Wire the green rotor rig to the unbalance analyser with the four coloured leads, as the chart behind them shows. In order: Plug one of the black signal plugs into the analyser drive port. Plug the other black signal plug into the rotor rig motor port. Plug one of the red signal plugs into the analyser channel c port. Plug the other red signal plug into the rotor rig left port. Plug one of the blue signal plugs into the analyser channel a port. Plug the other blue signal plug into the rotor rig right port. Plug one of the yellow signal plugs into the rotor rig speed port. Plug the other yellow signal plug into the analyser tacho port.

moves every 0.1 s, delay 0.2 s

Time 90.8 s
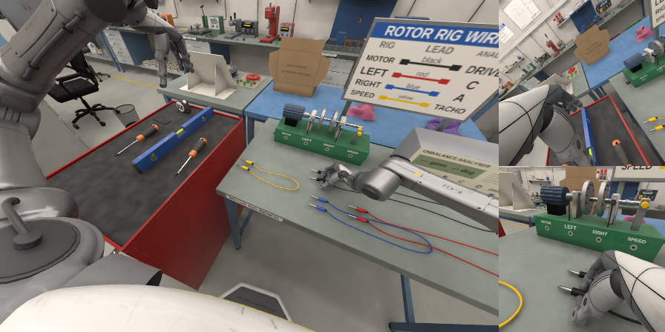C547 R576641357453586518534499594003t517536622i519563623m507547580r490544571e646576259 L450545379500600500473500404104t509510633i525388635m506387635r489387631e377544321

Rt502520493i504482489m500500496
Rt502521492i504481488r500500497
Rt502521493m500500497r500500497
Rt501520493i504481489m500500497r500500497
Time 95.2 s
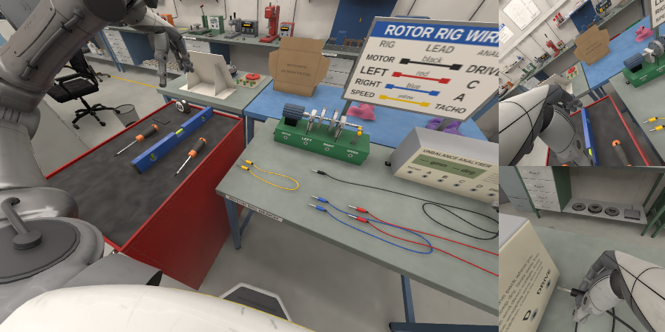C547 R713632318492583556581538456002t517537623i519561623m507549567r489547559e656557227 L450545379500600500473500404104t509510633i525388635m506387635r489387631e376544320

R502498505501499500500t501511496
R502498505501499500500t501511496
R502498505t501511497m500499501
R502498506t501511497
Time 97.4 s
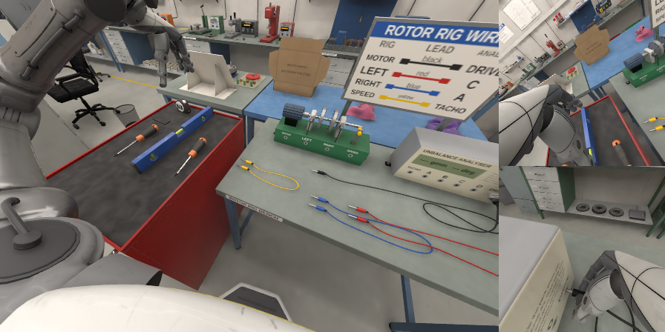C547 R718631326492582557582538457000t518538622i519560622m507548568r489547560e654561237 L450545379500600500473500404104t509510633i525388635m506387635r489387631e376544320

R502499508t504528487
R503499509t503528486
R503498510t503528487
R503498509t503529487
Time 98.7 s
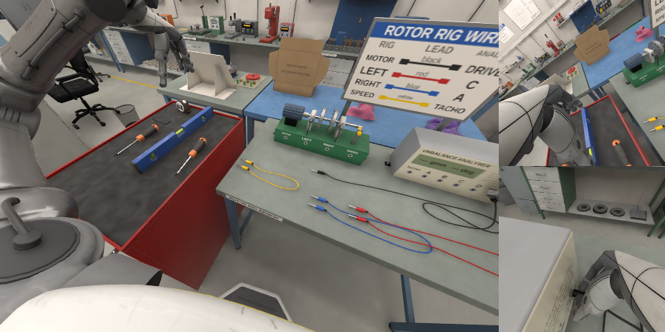C547 R720631330492582557582538458000t518538622i519560623m507548568r489547560e654563242 L450545379500600500473500404104t509510633i525388635m506387635r489387631e377544321

Rt503528486
Rt502525488i505476483
Rt503528487i506474481
Rt503528487
Rt503528487
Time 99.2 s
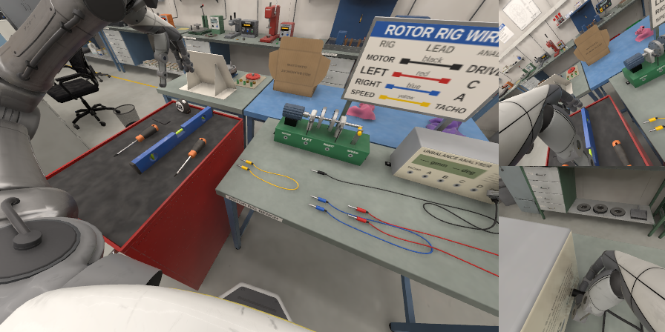C547 R719631329492581558582538458000t518538622i520560623m507548568r489547560e654562240 L450545379500600500473500404104t509510633i525388635m506387635r489387631e376544320

Rt501515495i503485492
Rt500499500i500499500
R499499500i500501500
hold
Rt500500499i500501499
Rt500499500i500501500
R498499498t499495500i500505500m500500501
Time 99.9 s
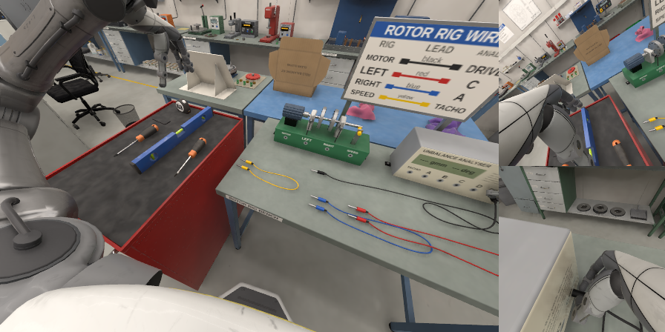C547 R719631329492581558582538458002t517536623i519562623m507548568r489547560e654562240 L450545379500600500473500404104t509510633i525388635m506387635r489387631e376544320

R497498496t499494500i499507500m500499506r500498505
R498493493t499496500i499506500
R499484489t500501500i499502501m500500507r500499506
R498476484500497499500t500502500m500500506r500499505
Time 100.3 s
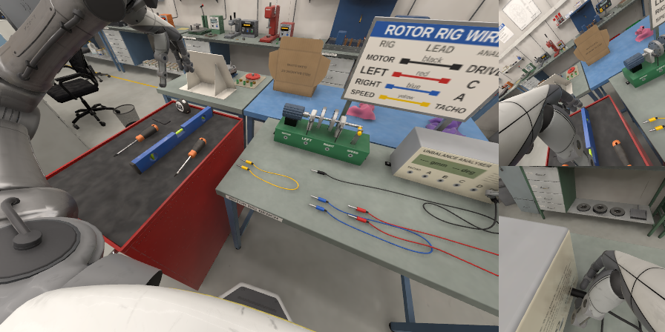C547 R719631329492581558582538458010t517531622i518568623m507547572r489546563e654562239 L450545379500600500473500404104t509510633i525388635m506387635r489387631e376544320

R492473479501493498500i500499500m500500505r500499505
R482474478501487497500r500498504
R467477480502480496500m500500502r500499502
R454484491503477496500
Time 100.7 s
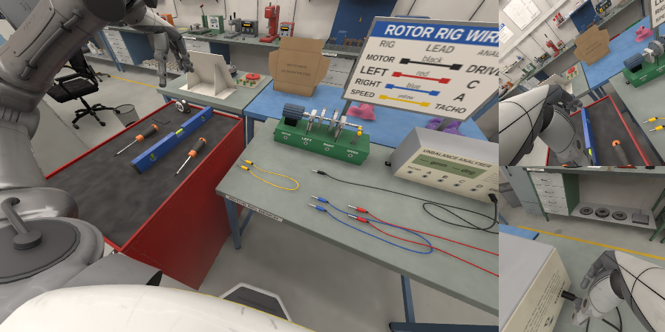C547 R716622321490581558586536464009t517533622i518569624m507547579r489544570e656555230 L450545379500600500473500404104t509510633i525388635m506387635r489387631e376544320

R445493507503478496500
R442501519502479496500
R442504523502479496500
R441504524502479496500e501503507
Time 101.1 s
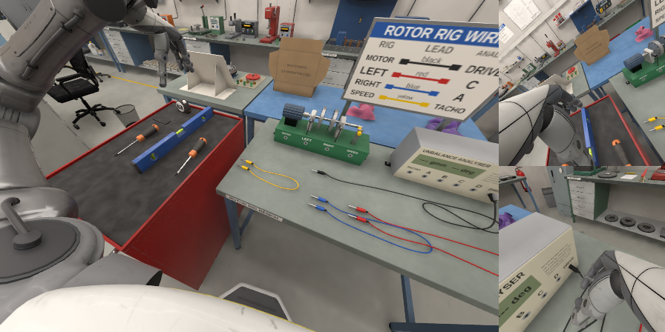C547 R699617320480580556595531490009t517533622i518569624m507547580r489543571e656545215 L450545379500600500473500404104t509510633i525388635m506387635r489387631e377544321

R441503523503479496500e501504510
R441503522503480496500
R441503522502480496500
R442503522502480496500
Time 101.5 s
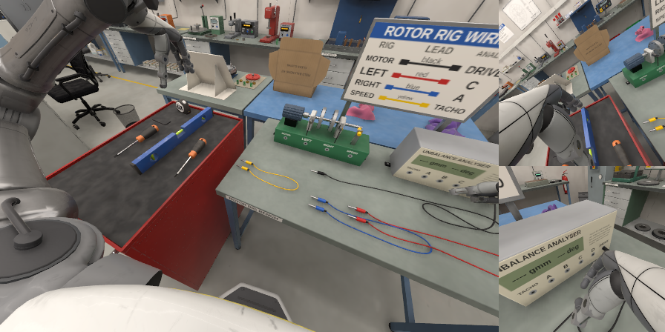C547 R671619331468581549594523524009t517533622i518569624m507547580r489543571e656546216 L450545379500600500473500404104t509510633i525388635m506387635r489387631e376544320

R442503523503480496500
R442504523503480496500
R442503522502480496500
R442503522502480495500
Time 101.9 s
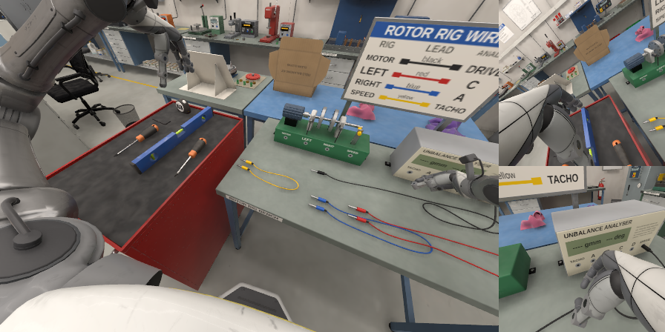C547 R645621341460582541584515552009t517533622i518569624m507547580r489543571e656551222 L450545379500600500473500404104t509510633i525388635m506387635r489387631e377544320

R442503522503480495500
R442503522503480496500
R442503523502481496500
R445503522502482496500
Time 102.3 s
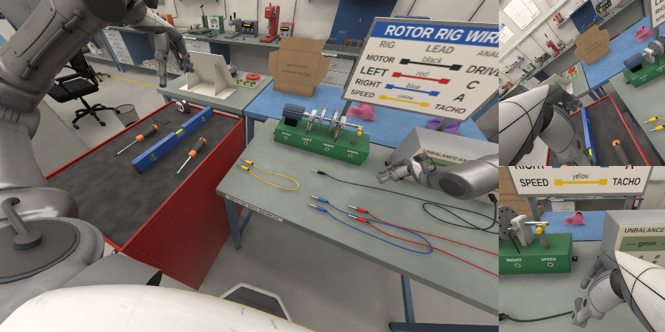C547 R620623350455584531566507575009t517533622i518569624m507547580r489543571e655559233 L450545379500600500473500404104t509510633i525388635m506387635r489387631e377544320

R450503519502483496500
R459502515502486497500
R470500511502490498500
R482500505501494499500
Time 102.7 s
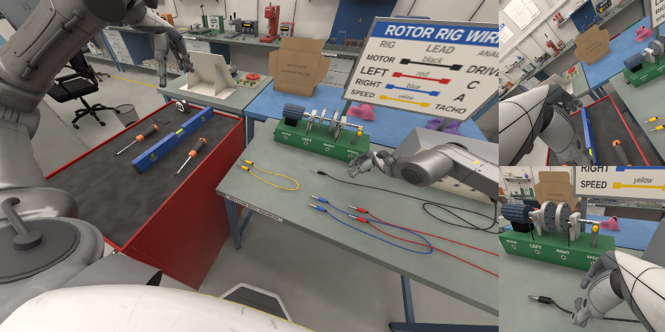C547 R597625359454586521544502590009t517533622i518569624m507547580r489543571e651567248 L450545379500600500473500404104t509510633i525388635m506387635r489387631e377544320

R493499501501497500500
hold
hold
hold
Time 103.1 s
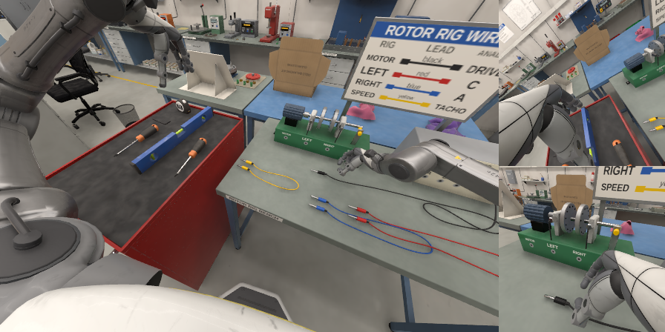C547 R590625362453587518536500593009t517533622i518569624m507547580r489543571e649569254 L450545379500600500473500404104t509510633i525388635m506387635r489387631e377544320

hold
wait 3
R493508503
R485516508
R481522510
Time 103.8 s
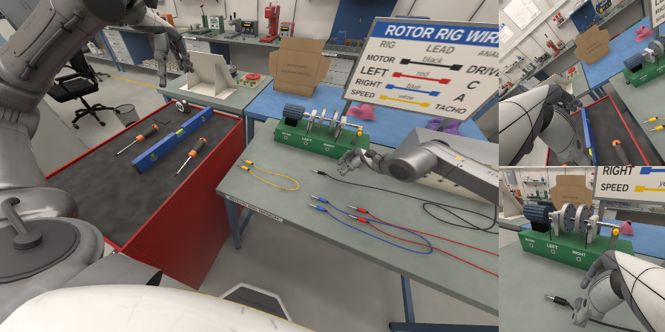C547 R590625361453586518536500593009t517533622i518569624m507547580r489543571e649569254 L450545379500600500473500404104t509510633i525388635m506387635r489387631e377544320

R480522510
R485520507
R491516503500499499500
R495515500
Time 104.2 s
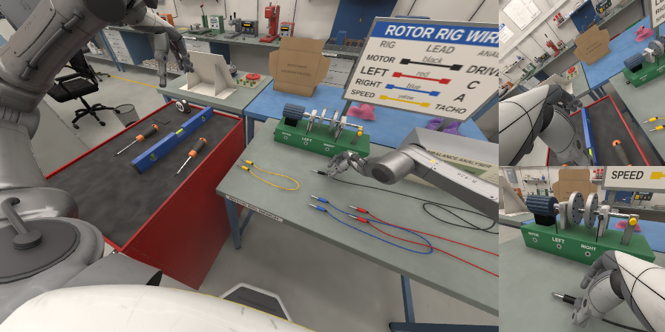C547 R584633365453586518536500593009t517533622i518569624m507547580r489543571e645576260 L450545379500600500473500404104t509510633i525388635m506387635r489387631e377544320

R498513500
R499508499
R500502499
hold
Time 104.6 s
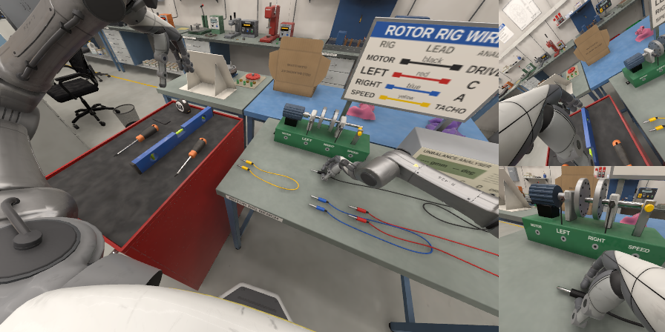C547 R580640367453587517535500594009t517533622i518569624m507547580r489543571e642581262 L450545379500600500473500404104t509510633i525388635m506387635r489387631e377544320

hold
R500502499t500503500i500497500
Rt501504500i501496500
R500503499
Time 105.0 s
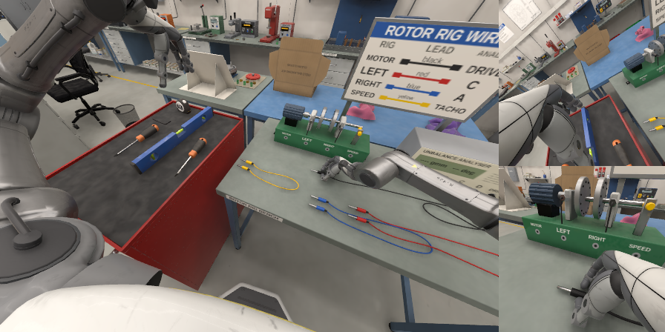C547 R580641367453587517535500594008t517533622i518568623m507547580r489543571e642581263 L450545379500600500473500404104t509510633i525388635m506387635r489387631e377544320

Rt500504501i500496501
R501503498t499499501i499501501
Rt500506498i501493497m500500499r500500499
Rt501515494i503486492m500500496r500500497
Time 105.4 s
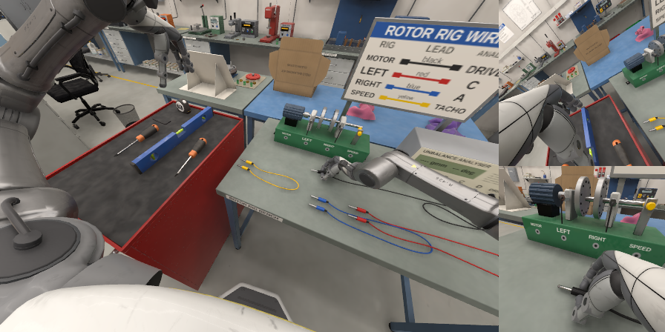C547 R580641367453587518535500594003t517537622i519565623m507547580r489543571e642581263 L450545379500600500473500404104t509510633i525388635m506387635r489387631e377544320

Rt502521491i504480488
Rt501520492i503482490m500500497r500500497
Rt502520492i503482490m500500497r500500497
R501500499500501500500t502520492m500500497r500500497
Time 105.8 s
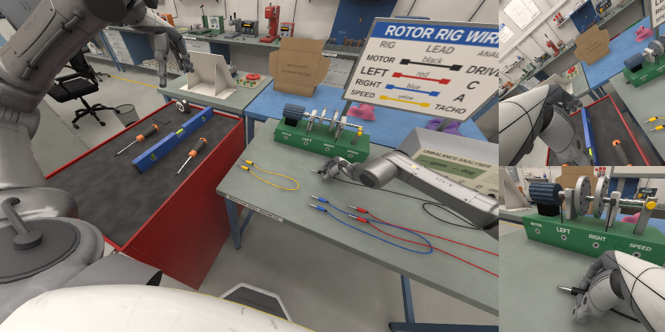C547 R580642367453587517535500594000t518539620i520562622m507547576r489543568e642581263 L450545379500600500473500404104t509510633i525388635m506387635r489387631e377544320

R500492499500503501500t502520492m500500497r500500497
R499481500500505502500t502520492m500500497r500501497
R492472503499508503500t501515495i503486493m500500497r500501497
R484469506498512504500t500509497i501491496m500500497r500501497
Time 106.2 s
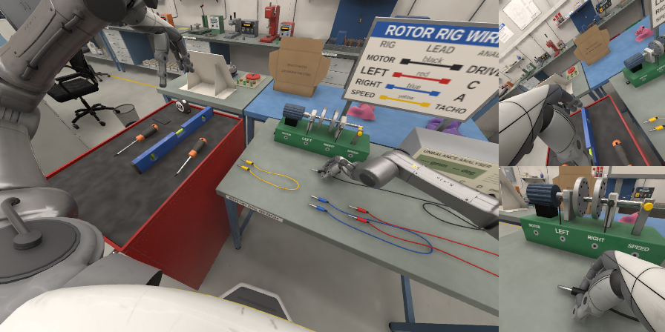C547 R580640367453586519538501592000t518539621i519562622m507547573r489544564e642581262 L450545379500600500473500404104t509510633i525388635m506387635r489387631e377544320

R474467511497517505500t500508497m500500497
R467468515496522506500t500511496i501489495m500501498r500501498
R466476516496524507500t501514495i503487494r500502499
R468486515496526508500t501516494i503485492m500501499
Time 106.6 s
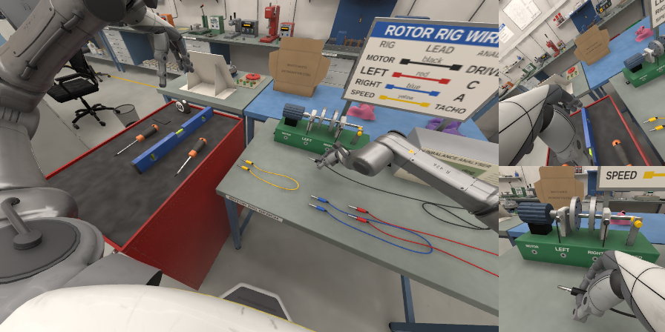C547 R572626372452584526557507582000t518538621i519563622m507547569r489545561e640580268 L450545379500600500473500404104t509510633i525388635m506387635r489387631e377544320

R471494513496526508500t501518493i503483491
R472497512496526508500t502520491i503481489
R473500511496526508500t502520491
R473501511496526507500t502521491i502480489
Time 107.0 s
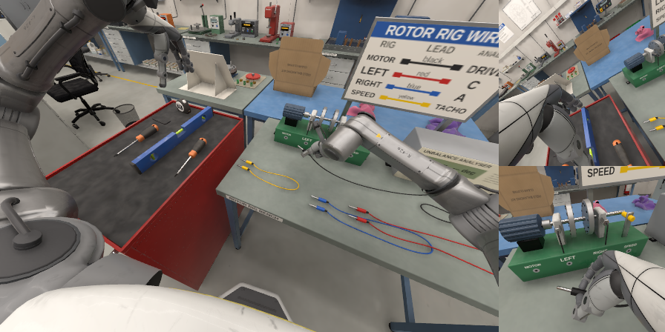C547 R559621378454580539581520555000t518539621i521562623m507548568r489547560e627583283 L450545379500600500473500404104t509510633i525388635m506387635r489387631e377544320

R473502512496527507500t502521491e458496533
R473501512496527508500t502521491e459485534
R473501512495526508500t502521491e459480532
R474501512495525508500t502521490i504480488e458479529
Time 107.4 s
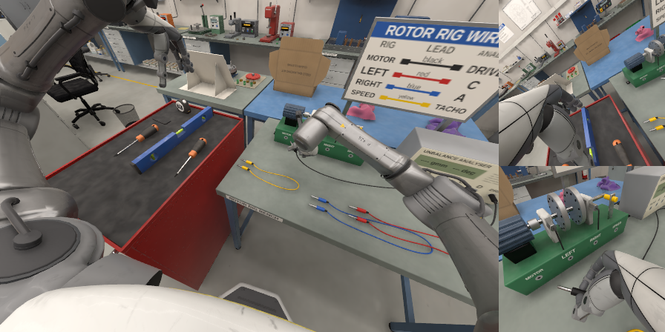C547 R548622385462577551592534518000t518539621i519562623m507548568r489547560e610585297 L450545379500600500473500404104t509510633i525388635m506387635r489387631e377544320

R478503514496525508500t502521490e458480525
R484506515496524507500t502521490e460482520
R493511517497520506500t502521491e466487515
R501514519498516505500t502521491
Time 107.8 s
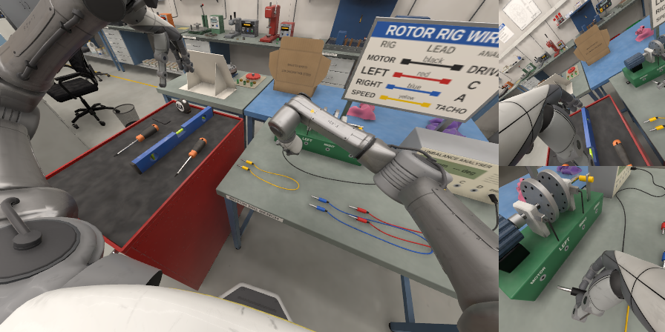C547 R538624391474577559587545480000t518539621i520562623m507548568r489547560e593576309 L450545379500600500473500404104t509510633i525388635m506387635r489387631e377544320

R506514517498511504500t502521491
R507511514499507503500t502521491
R505506507500504502500t502521490
Rt502521490
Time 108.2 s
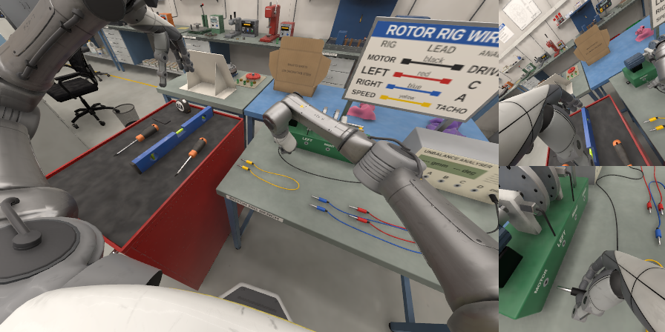C547 R538630399482578560577549460000t518539622i520562623m507548568r489547560e581573313 L450545379500600500473500404104t509510633i525388635m506387635r489387631e377544320

Rt502519492i503482490
Rt501513495i502487493r500500499
Rt500509497i501491496m500501499
Rt501509497
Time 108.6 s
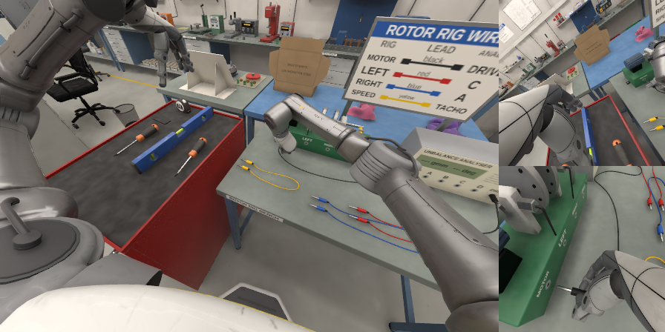C547 R539631401483578561576550458000t518539622i519562623m507548568r489547560e579574314 L450545378500600500473500404104t509510633i525388635m506387635r489387631e377544320

Rt501509497
R502499500t501510497m500500501r500500501
R503499503500501500500t501510496
R503499505500502500500t501510496
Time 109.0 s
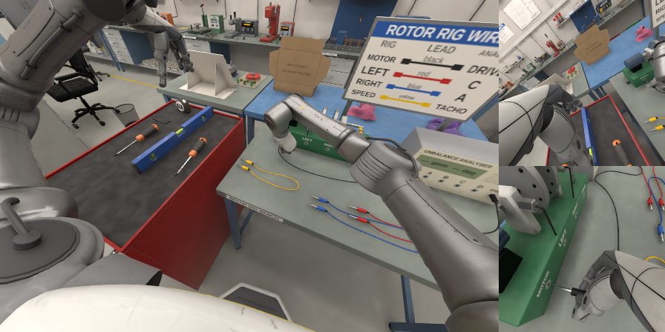C547 R539631401483577561576550458001t518539622i519563623m507549567r489547559e579574314 L450545379500600500473500404104t509510633i525388635m506387635r489387631e377544320

R503499505500502500500t501510496
R503499505t501509496
R504499505500501501500t501509497
R504498505t501510497
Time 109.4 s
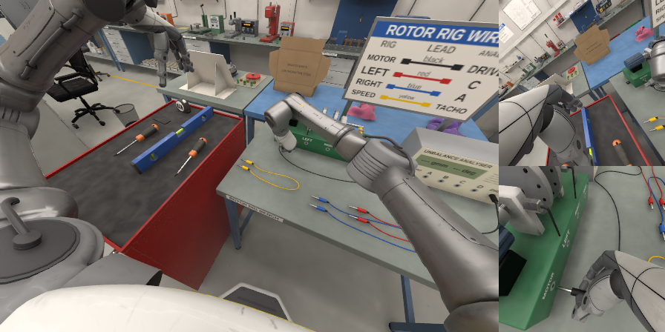C547 R540631404484578561575550456001t518539622i519563623m507549568r489547560e577573314 L450545379500600500473500404104t509510633i525388635m506387635r489387631e377544320

R504498504500500500500t501510497
R503499502t501510496
Rt501510496
Rt501510496
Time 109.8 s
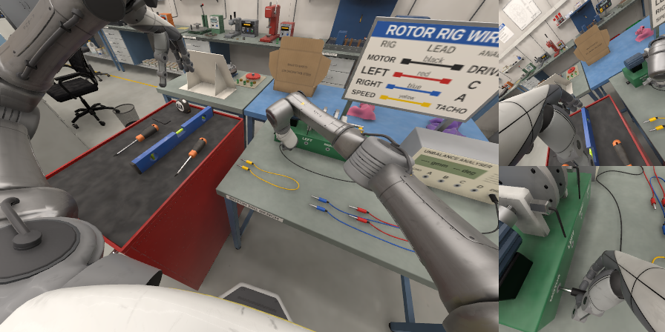C547 R542631406484578561574550455001t518539622i519562623m507549568r489547560e575571315 L450545378500600500473500404104t509510633i525388635m506387635r489387631e377544320

Rt500510497
Rt500510497
Rt500510497
Rt500510496
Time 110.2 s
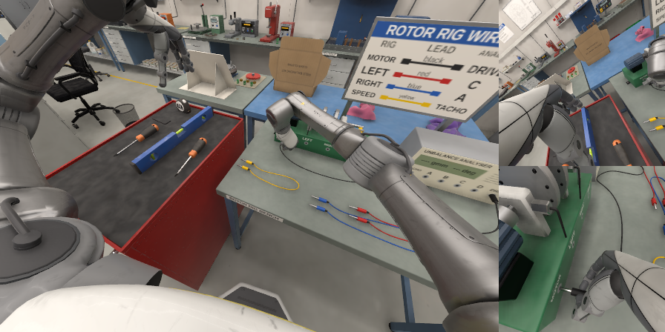C547 R542631407484578561574550455001t518539622i519562623m507549568r489547560e574571315 L450545379500600500473500404104t509510633i525388635m506387635r489387631e377544320

Rt500510496
R501498498t500510496
Rt500510497
Rt500510497
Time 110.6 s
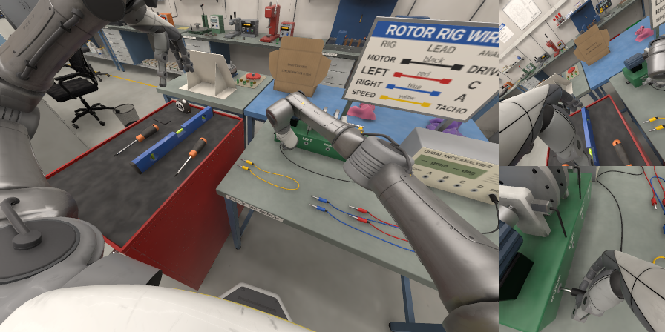C547 R542631407484578561574550456001t518539622i519562623m507549568r489547560e574571315 L450545379500600500473500404104t509510633i525388635m506387635r489387631e377544320

Rt500510496
R501499500t500512495i502489494
R503499503t500513495i502488494
R504499504t500513495i502487493
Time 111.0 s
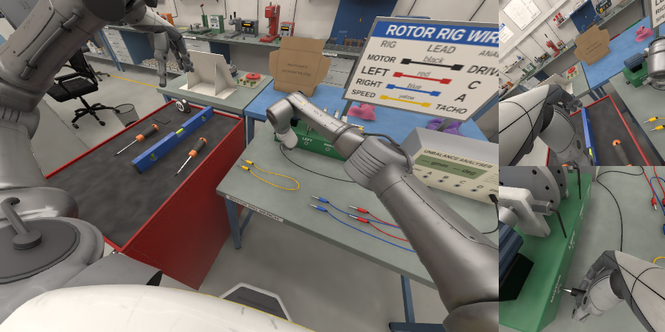C547 R542631406484578561574550455001t518539622i519562623m507549568r489547560e575571315 L450545379500600500473500404104t509510633i525388635m506387635r489387631e377544320

R503498503t500513496
R504498503t501515494i503485492
R504499503t501518493i504483491
R504500503t501520491i504480488
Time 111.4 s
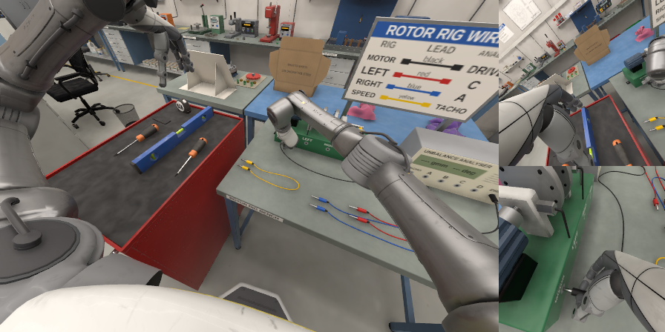C547 R543631408484578561574550455000t518539622i519562623m507549568r489547560e573571316 L450545379500600500473500404104t509510633i525388635m506387635r489387631e377544320

R504500503t502523489i505478486
R504499503t502526488i505475484
R503499502t502528486i505474483
R503499502t502528486
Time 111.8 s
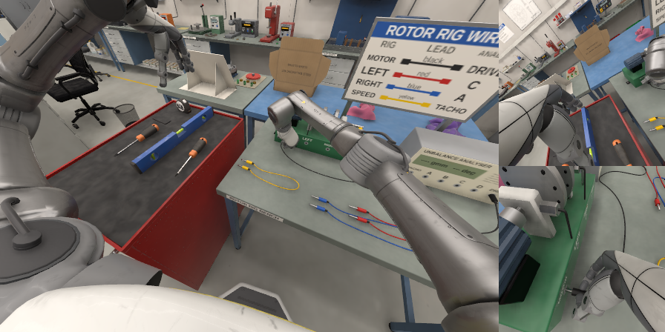C547 R543631410484578561574550456000t518539622i519562623m507549568r489547560e572570316 L450545379500600500473500404104t509510633i525388635m506387635r489387631e378544320

R504498504t502528486
R505499506t502527486
R506499508t502527486
R507499509t503527486i505474483
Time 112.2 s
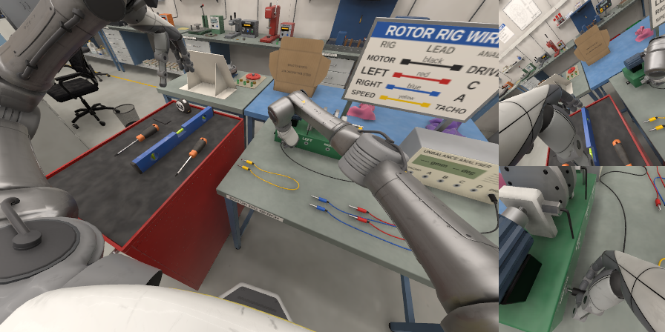C547 R544631411484578560574550455000t518540622i520562623m507549568r489547560e571570317 L450545379500600500473500404104t509510633i525388635m506387635r489387631e378544320

R507498509t503527486
R505499506t503527486
R504498503t503527486
Rt503527487
